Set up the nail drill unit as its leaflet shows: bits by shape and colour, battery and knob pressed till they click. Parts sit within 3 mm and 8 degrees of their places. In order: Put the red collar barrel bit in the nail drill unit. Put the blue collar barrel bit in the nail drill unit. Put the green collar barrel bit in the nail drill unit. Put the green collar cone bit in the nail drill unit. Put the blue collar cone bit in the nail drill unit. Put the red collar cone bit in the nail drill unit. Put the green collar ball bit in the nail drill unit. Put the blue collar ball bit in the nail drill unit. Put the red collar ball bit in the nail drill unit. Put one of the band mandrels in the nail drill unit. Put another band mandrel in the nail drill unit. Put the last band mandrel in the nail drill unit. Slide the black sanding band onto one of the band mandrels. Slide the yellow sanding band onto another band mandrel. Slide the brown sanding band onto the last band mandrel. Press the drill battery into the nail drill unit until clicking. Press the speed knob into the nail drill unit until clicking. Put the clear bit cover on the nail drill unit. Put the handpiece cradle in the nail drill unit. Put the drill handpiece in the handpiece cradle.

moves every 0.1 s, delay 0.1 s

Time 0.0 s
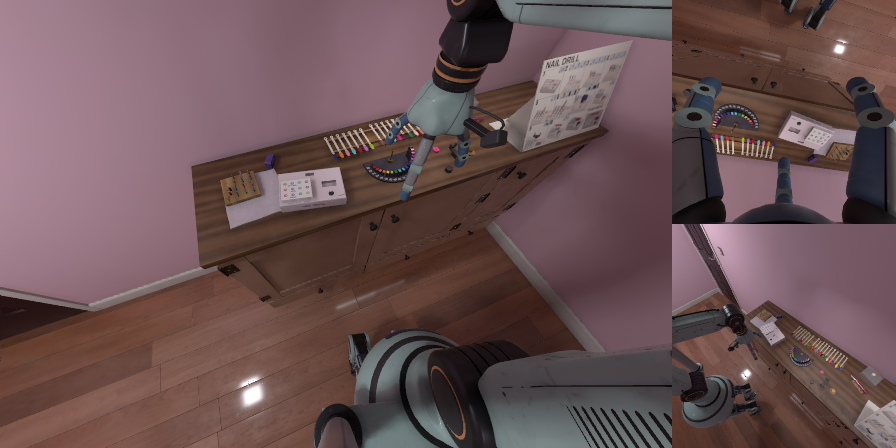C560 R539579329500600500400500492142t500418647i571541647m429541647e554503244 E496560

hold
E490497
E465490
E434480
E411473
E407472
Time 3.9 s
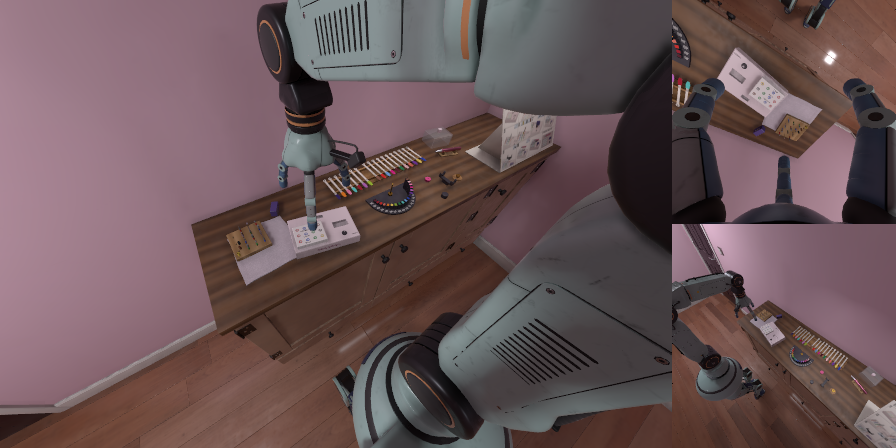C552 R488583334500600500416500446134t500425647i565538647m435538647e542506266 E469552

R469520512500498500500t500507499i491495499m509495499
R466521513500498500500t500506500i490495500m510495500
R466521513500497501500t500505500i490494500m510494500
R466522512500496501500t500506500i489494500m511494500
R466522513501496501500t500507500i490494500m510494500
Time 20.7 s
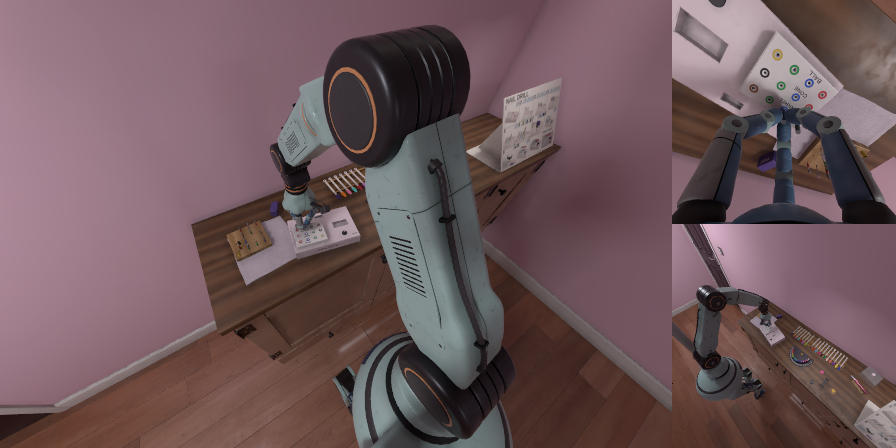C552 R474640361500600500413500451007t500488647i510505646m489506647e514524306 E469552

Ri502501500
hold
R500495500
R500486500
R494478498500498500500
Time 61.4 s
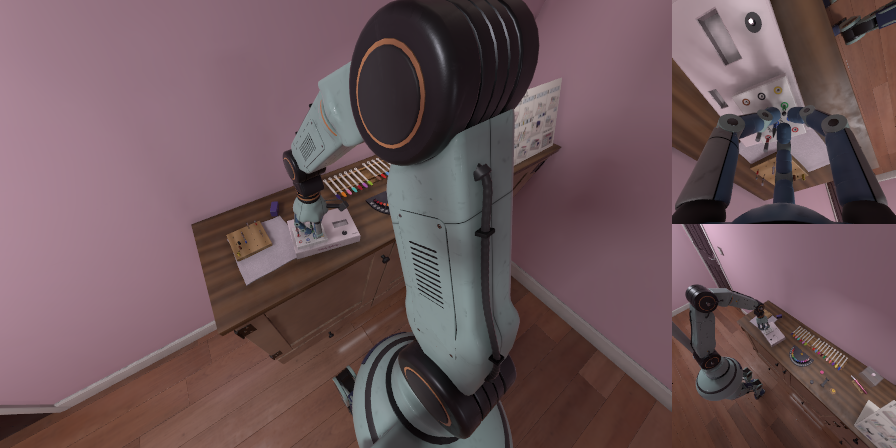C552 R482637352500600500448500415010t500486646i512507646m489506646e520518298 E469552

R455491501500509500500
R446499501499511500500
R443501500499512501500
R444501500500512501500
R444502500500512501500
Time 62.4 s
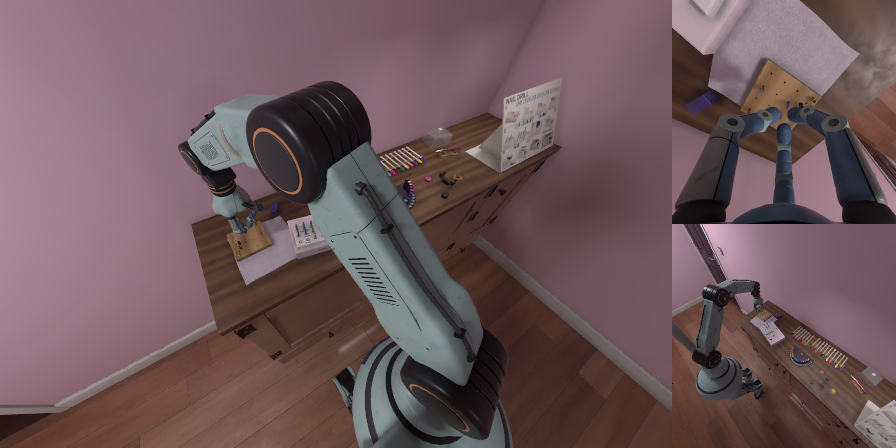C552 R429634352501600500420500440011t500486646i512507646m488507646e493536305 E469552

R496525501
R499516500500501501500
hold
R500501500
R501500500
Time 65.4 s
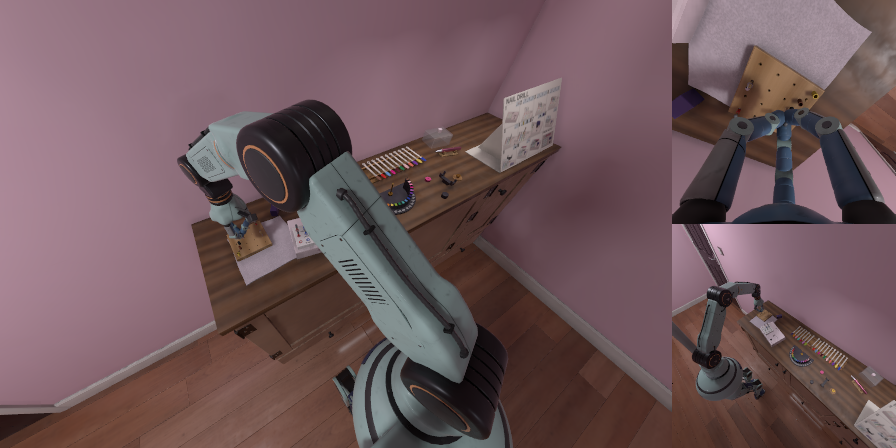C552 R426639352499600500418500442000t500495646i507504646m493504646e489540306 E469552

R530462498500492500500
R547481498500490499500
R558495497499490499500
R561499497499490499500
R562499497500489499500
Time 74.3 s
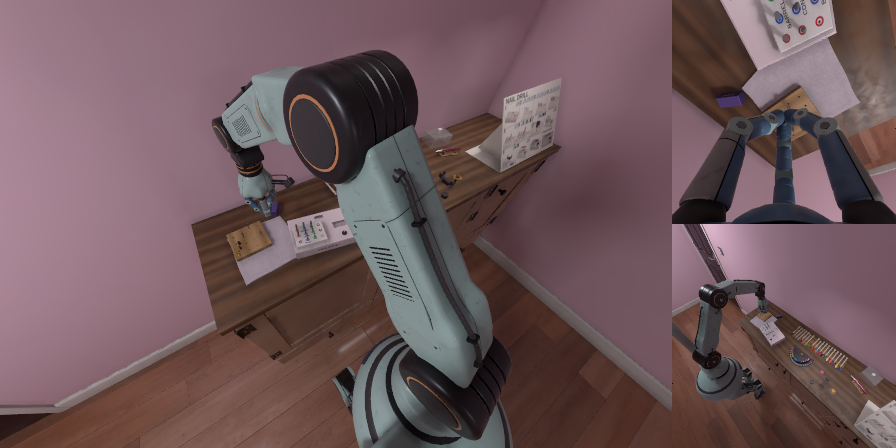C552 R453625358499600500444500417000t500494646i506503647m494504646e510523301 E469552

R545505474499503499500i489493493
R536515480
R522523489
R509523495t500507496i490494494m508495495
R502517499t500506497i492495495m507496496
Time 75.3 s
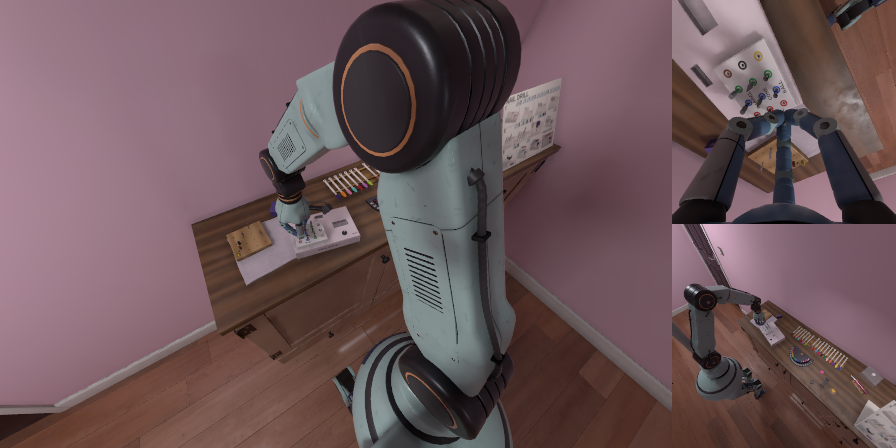C552 R472635348500600500441500419000t500493647i506503647m493504646e516518297 E469552

R500506500
R501506499
R501505499
R500505500
R500505500
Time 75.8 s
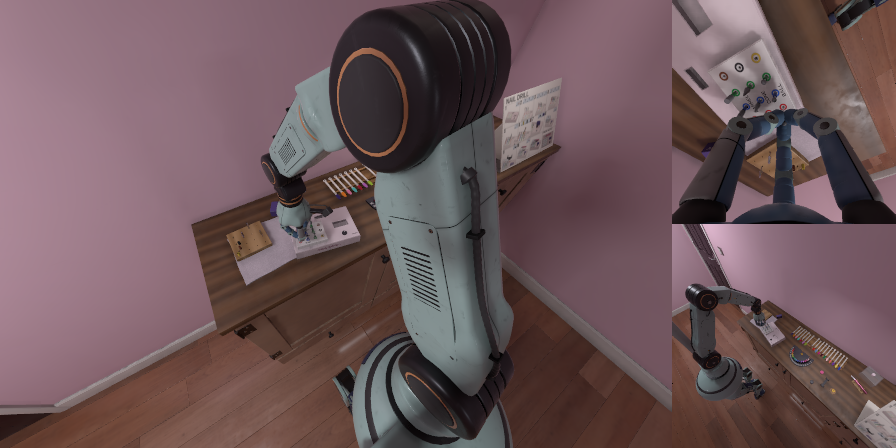C552 R472638348500600500441500419000t500493647i506503647m493504646e515519298 E469552

R500505500
R500505500
R500506500
R499505501
R499505501
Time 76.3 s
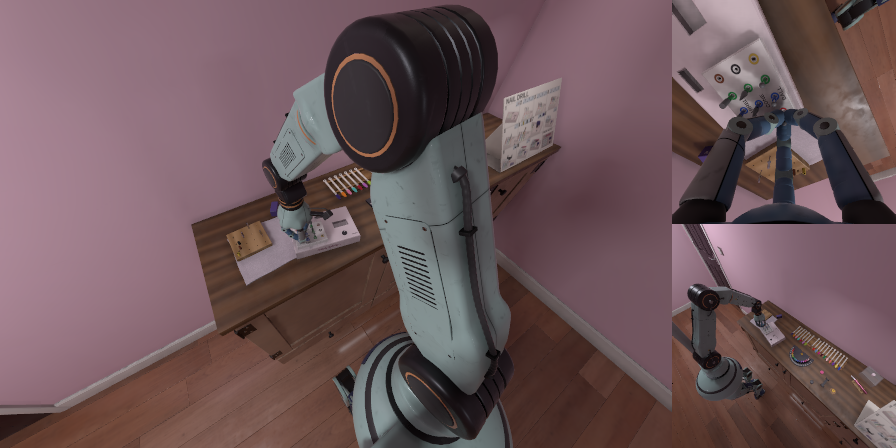C552 R472641348500600500441500419000t500493647i506503647m493504646e515520299 E469552

R500504500
R500503500
hold
hold
hold
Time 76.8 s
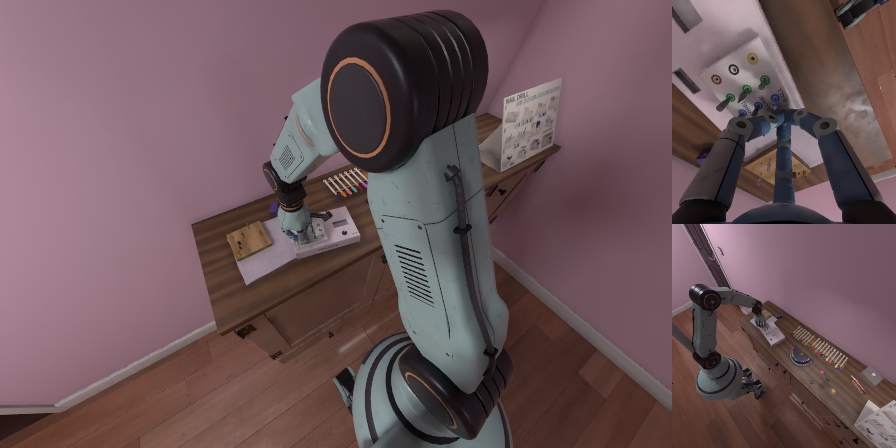C552 R472642348500600500441500419000t500492647i507504647m493504647e514521300 E469552

Rt500503498i496497498m503498498
Rt500501500i499500500m501500500
Rt500498500i502501500m498501500
Rt500496500i504502500m496502500
Rt500493499i506503499m494503499
Ri506503499m495503500
Rt500497500i503502500m498502501
hold
R500494500
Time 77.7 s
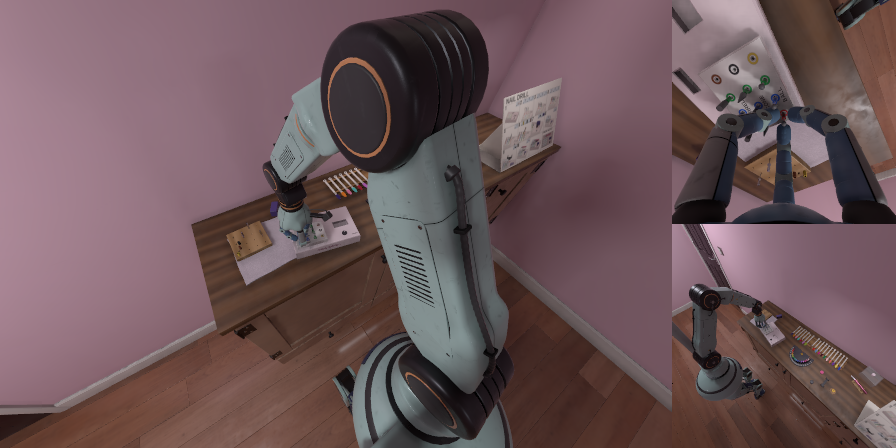C552 R472642348500600500441500419013t500486646i513507647m487507647e514521300 E469552

R500484500
R492477501
R480475503
R465481507
R451492511
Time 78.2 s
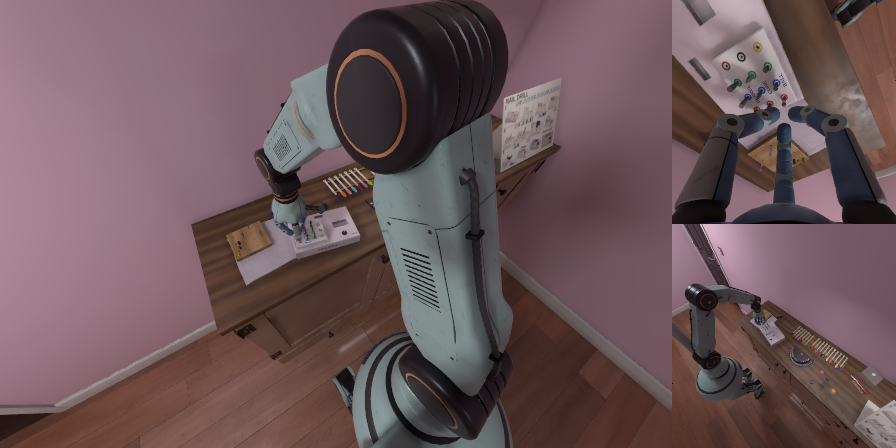C552 R466632349500600500441500419012t500486647i513507647m488507647e513520298 E469552

R443500512
R442502512
R442502512
R443502512501500501500
R449508510
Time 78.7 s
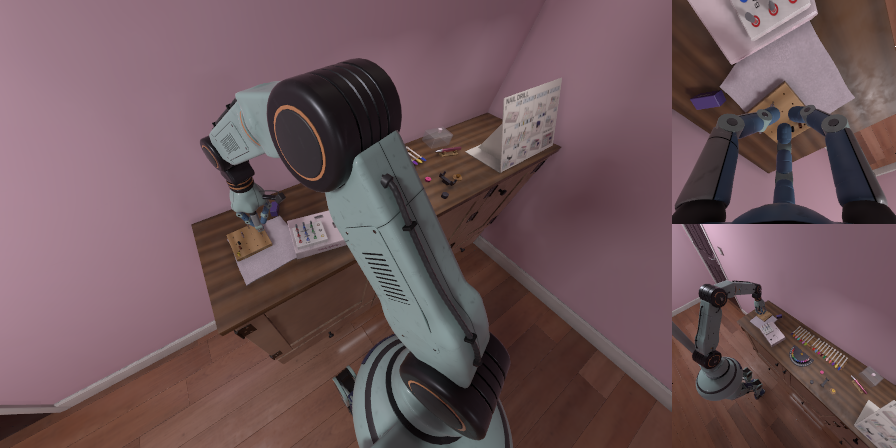C552 R439632354501600499441500419012t500486647i513507647m488507647e498531304 E469552

R461519507
R477525505
R490524503
R498516501
R501507500
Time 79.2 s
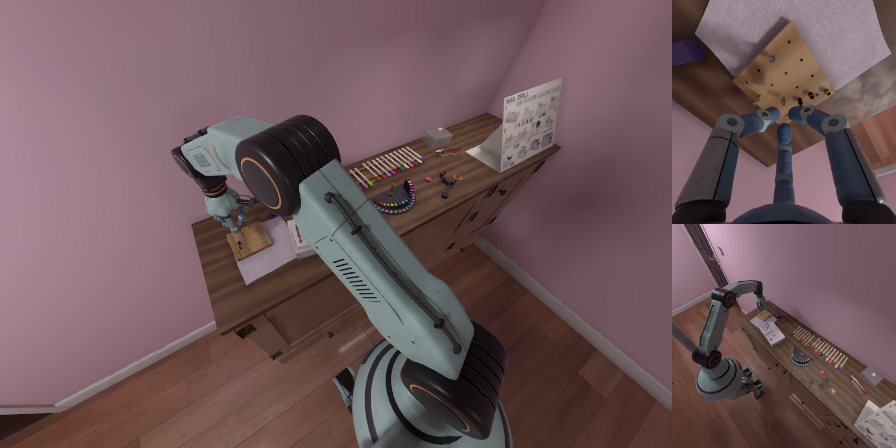C552 R421642357501600500441500419012t500486647i513507647m488507647e485546309 E469552

hold
hold
R501507500
R501514501
R501516501
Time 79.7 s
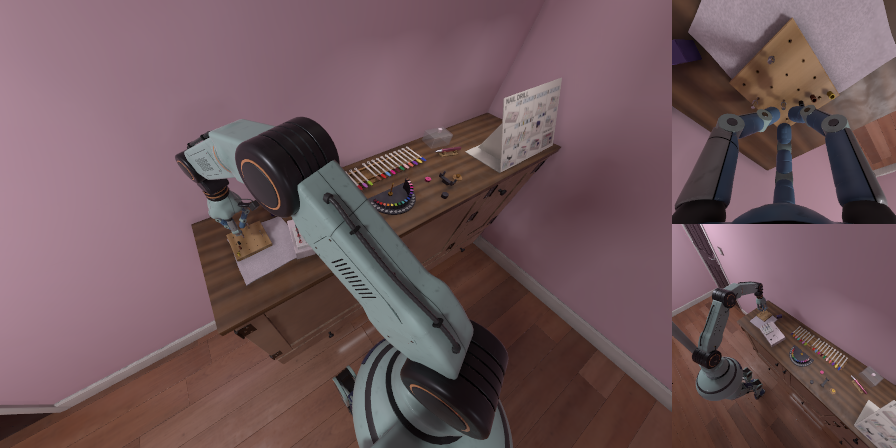C552 R421645357500600500441500419012t500486647i513507647m488507647e485547310 E469552

R500513500
R500508499
hold
hold
hold
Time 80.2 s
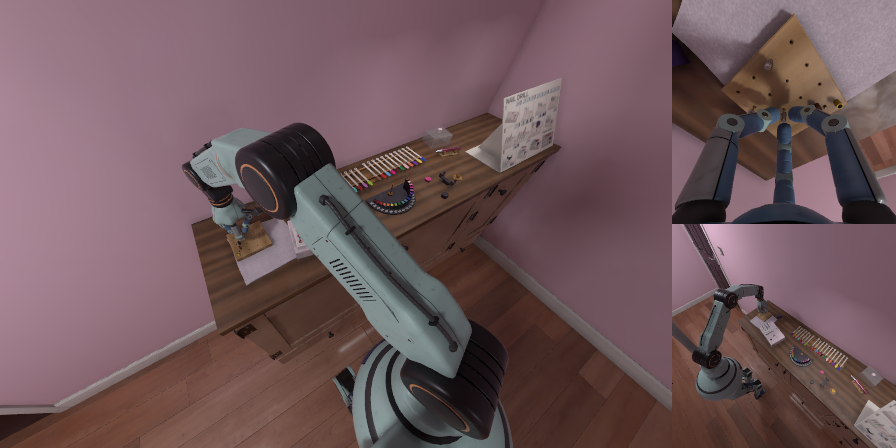C552 R421649357500600500441500419012t500486647i513507647m488507647e484549311 E469552

Rt500505500i495497500m505497500
hold
Rt500505500m505497499
Rt500505500i495497499m506496499
R500495500t500501500i498499499m502498499
R500487500t500504497i493496496m506496496
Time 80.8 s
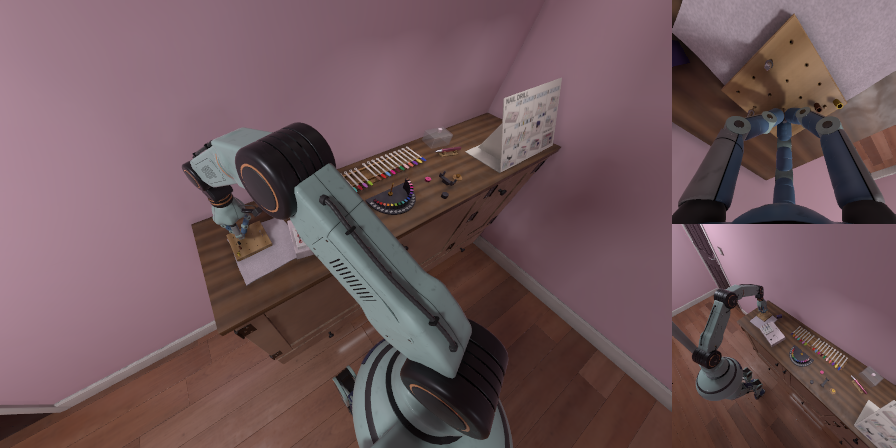C552 R421649357500600500441500419002t500491647i508505648m492505648e485548310 E469552

R500475500500501500500t500507495i489494493m510494493
R500463500500502500500t500509495i488493493m512493493
R507456500500505500500i489494493m511494493
R520457499500509500500t500508496
R537467498500512500500
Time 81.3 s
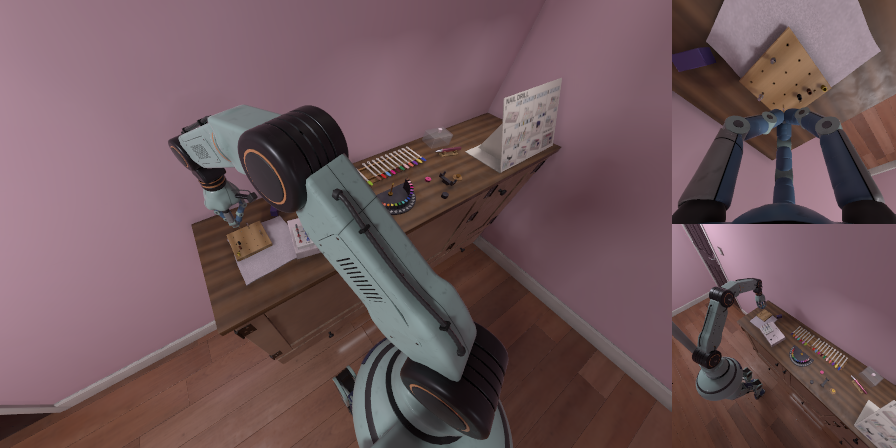C552 R425630357500600501435500424000t500492646i507504646m493504646e491539307 E469552

R551483496500513500500
R559494496499515500500
R562497496499516499500
R562497496499516499500
R561497496500516499500
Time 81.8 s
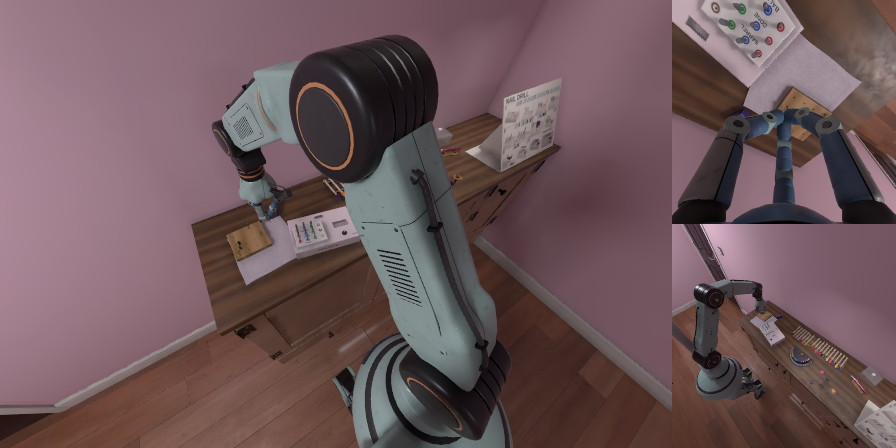C552 R453624356499600501418500442000t500492646i507504646m493504646e507525301 E469552

R561498496500515499500
R561498496499514499500
R555503497499512499500
R544513498500509499500
R527521499500505499500
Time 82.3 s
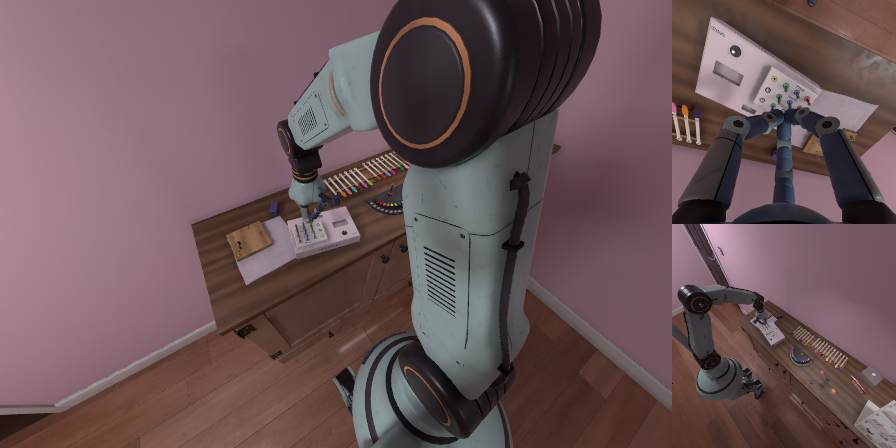C552 R486626354499600500406499466000t500492646i507504646m493504646e524514293 E469552

R511522500
R502517500
R500508500
hold
hold
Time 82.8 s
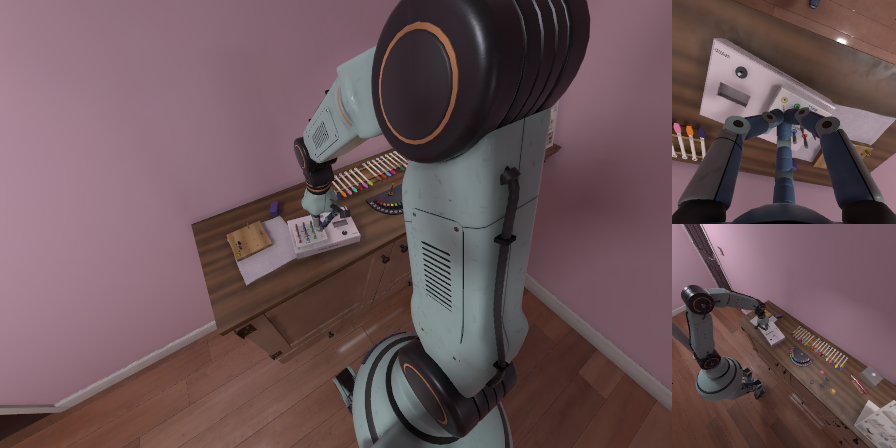C552 R489633354500600500405500468000t500492646i507504646m493504646e524516296 E469552

hold
R499501500
R499503499
R500505499
R500506500
R500506500
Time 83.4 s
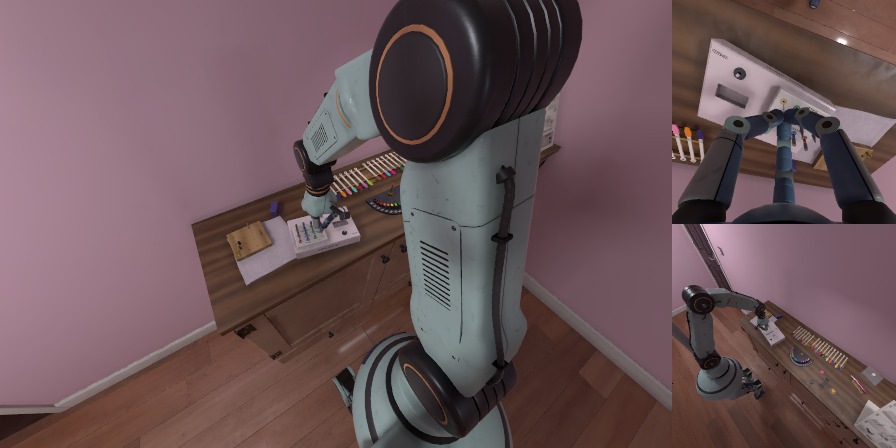C552 R489635354500600500405500467000t500492646i507504646m493504646e523516296 E469552

R500506500
R500505500
R500505500
R500505500
R500505500
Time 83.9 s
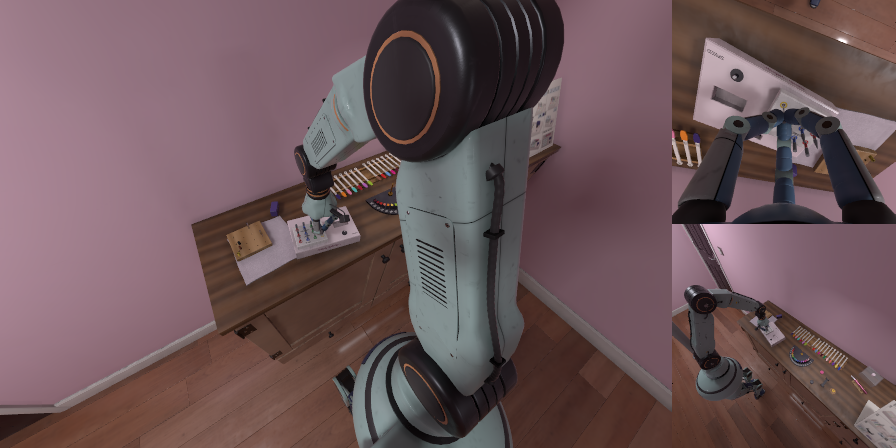C552 R489638354500600500405500467000t500492646i507504646m493504646e522517298 E469552

R500505500
R500505500
R500505500
R500504500
hold
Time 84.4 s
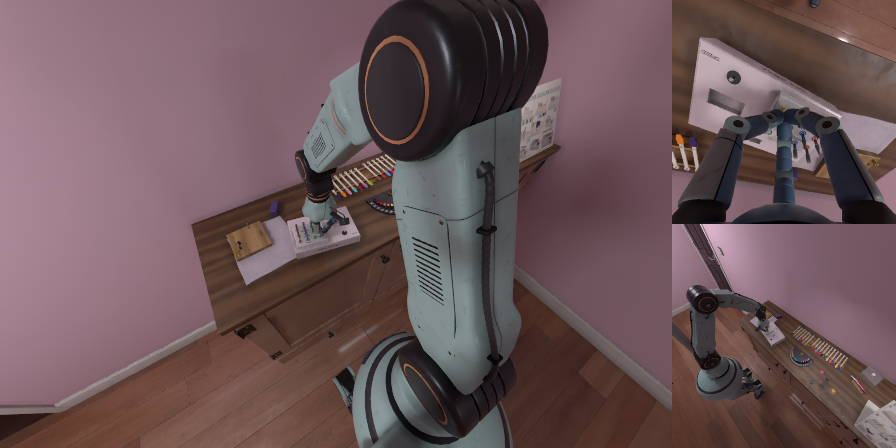C552 R489640354500600500405500467000t500492646i507504646m493504646e521518299 E469552

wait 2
Rt500504498i495497497m505497497
Rt500501500i499500500m501500500
Rt500498500i502501500m498501500
Rt500496500i503502500m497502500
Ri503502499m497502499
Rt500497500
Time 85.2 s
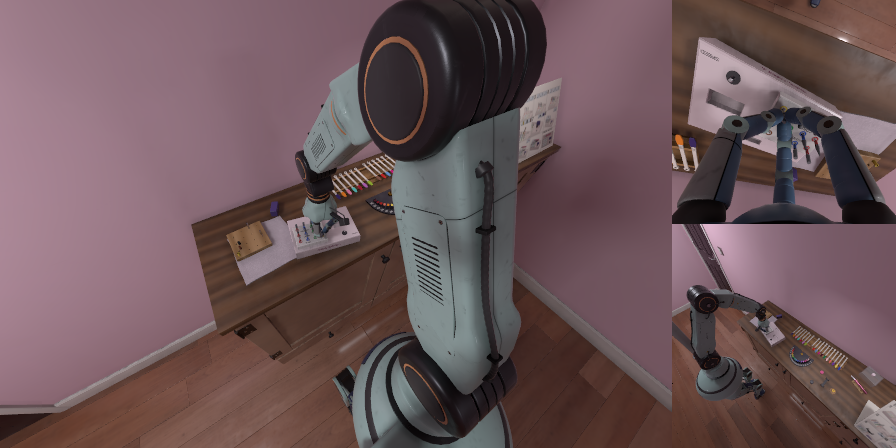C552 R489640354500600500405500467005t500490646i509505647m491505647e521518300 E469552

Ri502501500m498501500
hold
R500495500
R500485500m499500500
R492477502t500499500
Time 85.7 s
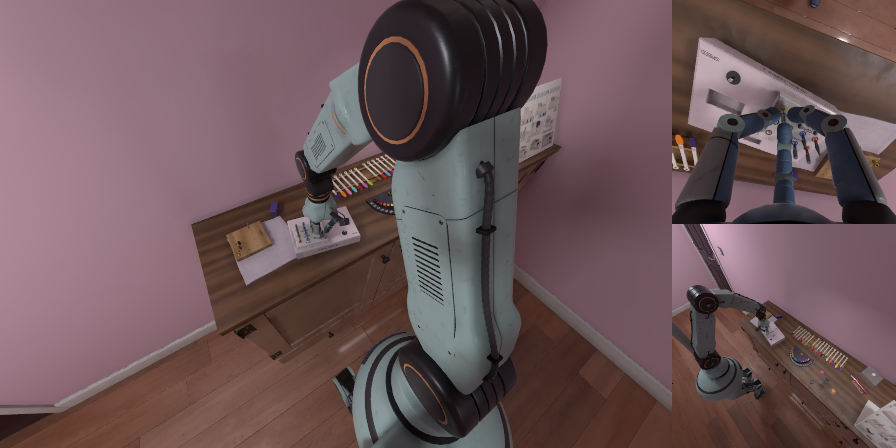C552 R489639354500600500405500468010t500487646i512507646m489507646e522517298 E469552

R478475504500499500500
R462481508
R449493512500498500500
R443502513
R441504513500498501500
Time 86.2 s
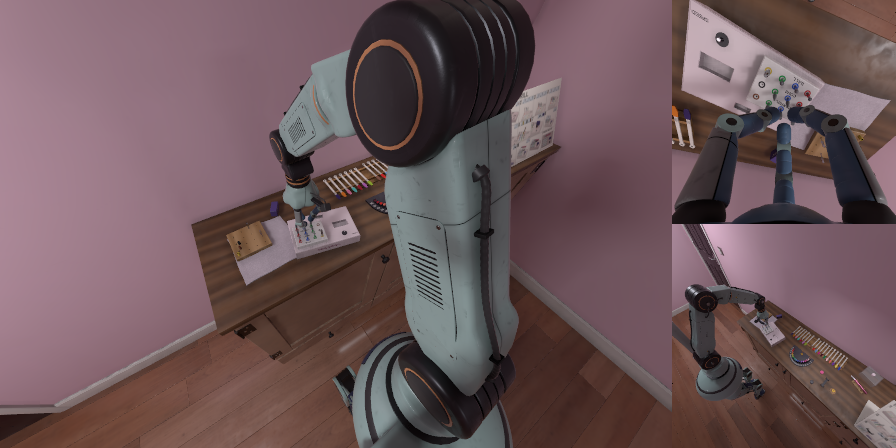C552 R471630358501600500406501465011t500486646i512507646m488507646e514521301 E469552

R442503513500497501500
R441503513
R441503513500498501500
R441503513500498501500
R448509512500498501500
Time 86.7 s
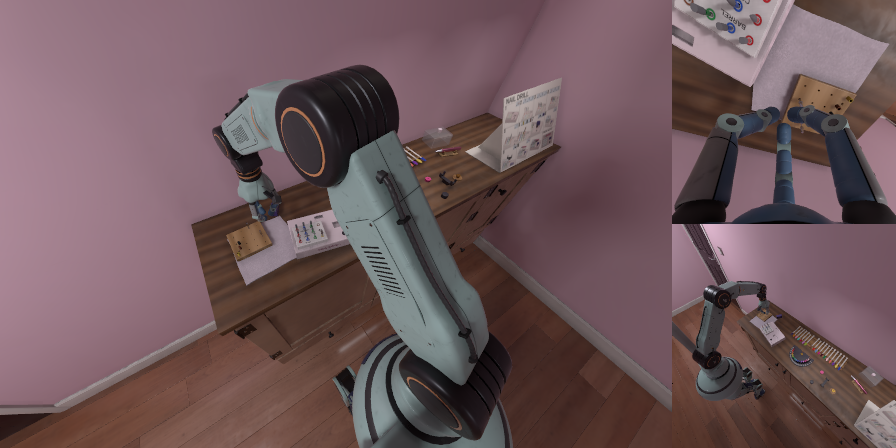C552 R438631364501600500408500462011t500486646i512507646m488507646e495538310 E469552

R461520509501498501500
R475525506
R489523502
R498517501
hold
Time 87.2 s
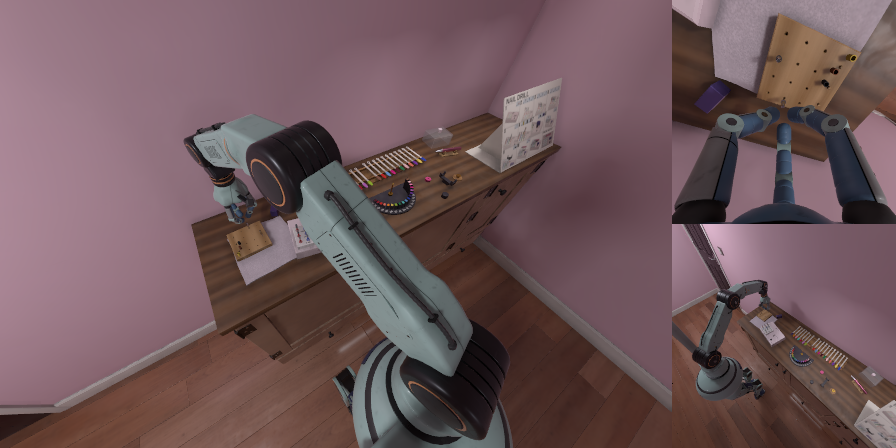C552 R423642367500600500409500460011t500486646i512507646m488507646e486551314 E469552

hold
hold
hold
R500507500
R500514500
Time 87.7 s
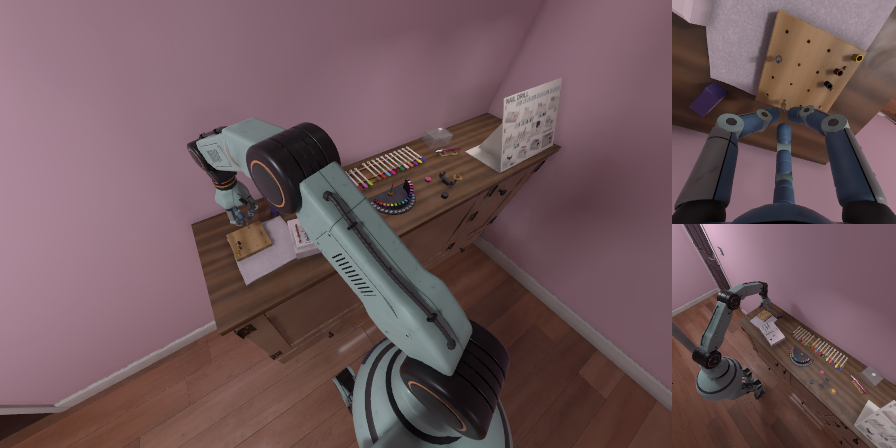C552 R423643367500600500408500460011t500486646i512507646m488507646e486551315 E469552

R500516500
R500513500
R500508500
hold
hold
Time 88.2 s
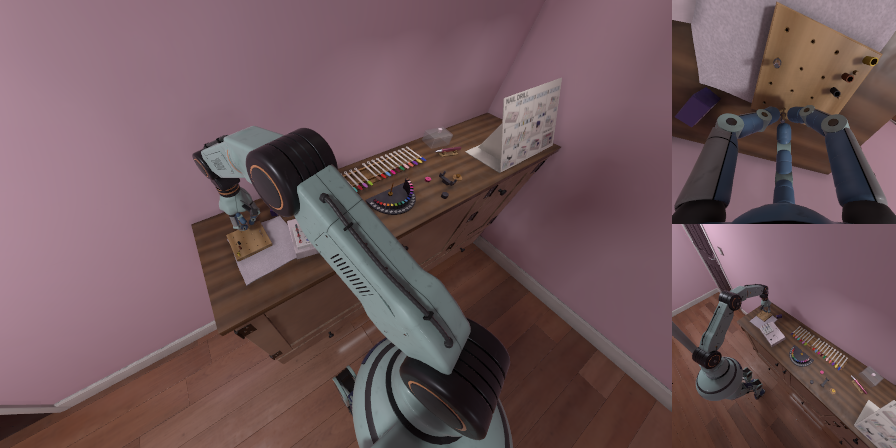C552 R423649367500600500408500460011t500486646i512507646m488507646e485553315 E469552

hold
Rt500504500i496498500m504498500
hold
Rt500504500
Rt500505500i496498500m504498500
Ri496498500m504498500
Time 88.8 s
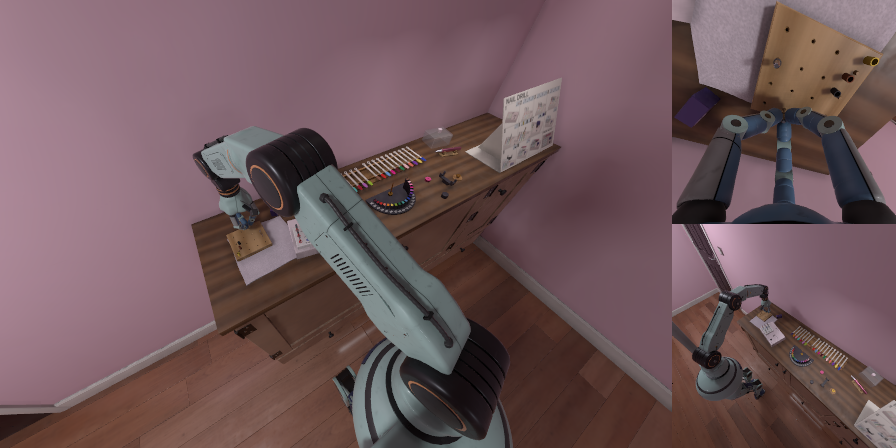C552 R423649367500600500408500460004t500490646i509505647m491505646e485553315 E469552

Rt500501499i499499499m501499499
Rt500503497i495497496m505497496
Rt500506496i491494494m509494494
Rt500508496i489494493m511494493
Rm510494494
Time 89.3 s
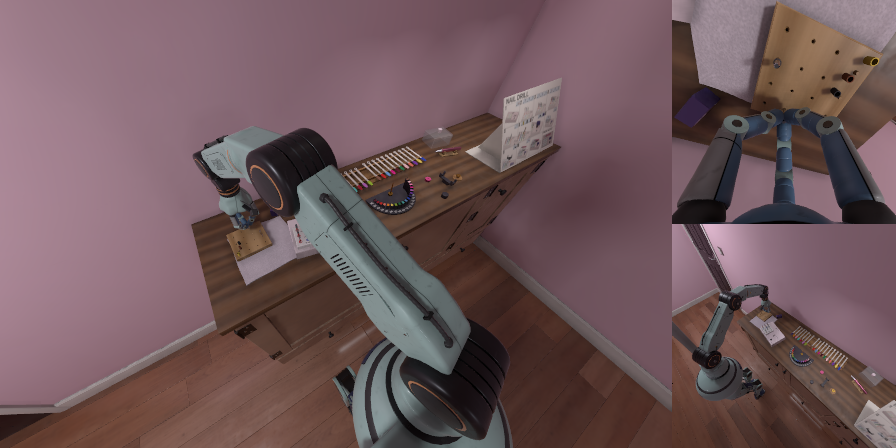C552 R423649367500600500408500460001t500491646i507504646m493504646e485553315 E469552

R500495500i490495494
R500487500
R500476500500501500500
R500465500500502500500
R506457499500504500500
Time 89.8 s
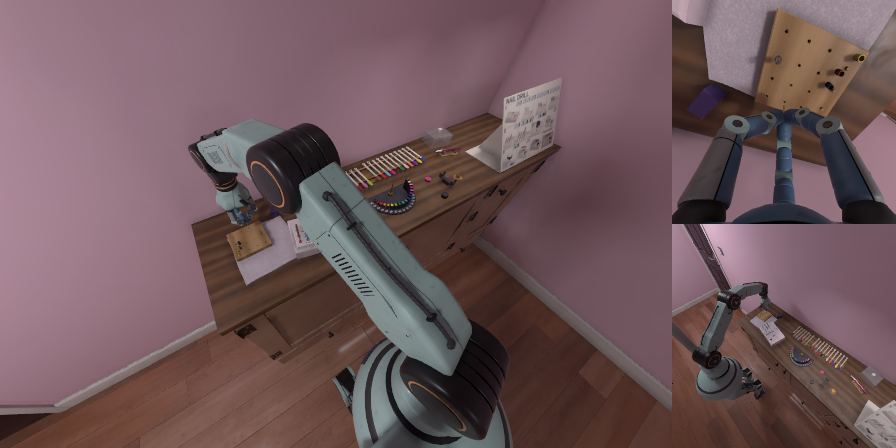C552 R423642367500600500408500461001t500491646i507504646m493504646e486551314 E469552

R517456498500507500500
R532465496499510500500
R547481494499512500500
R556494492500513500500
R559497492500513499500
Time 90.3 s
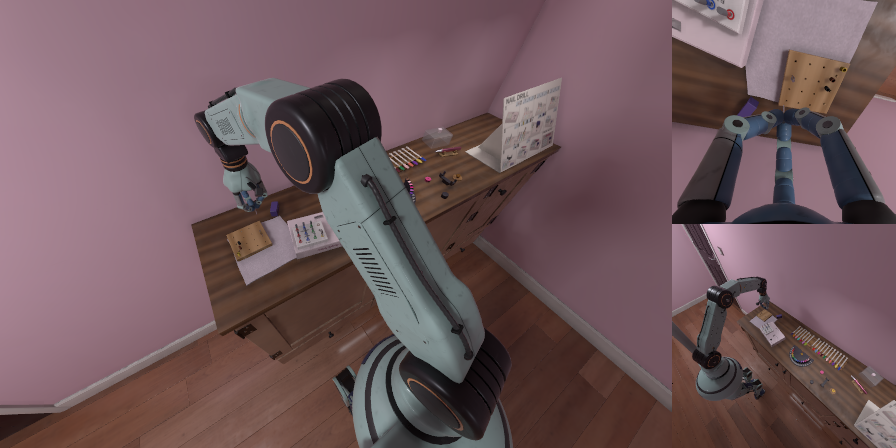C552 R443625365499600501402499479001t500491646i507504646m493504646e501531307 E469552

R559497492499513499500
R559497492499514499500
R559497492499513499500
R559497492500512499500
R552503493500510499500
